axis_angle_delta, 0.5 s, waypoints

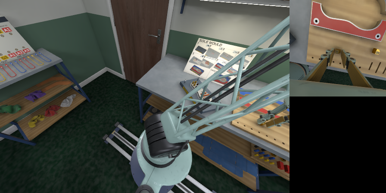R -436 -460 56, 0 0 -100, -100 -9 0, 32. Base. Camera 23 147 595, 36 -52 -77, -83 -56 0

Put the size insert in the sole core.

position: 0.0 0.0 -0.1; rotation: -0.93 0.02 0.37 0.1; gripper: 0.0
base: -0.1 0.0 0.0
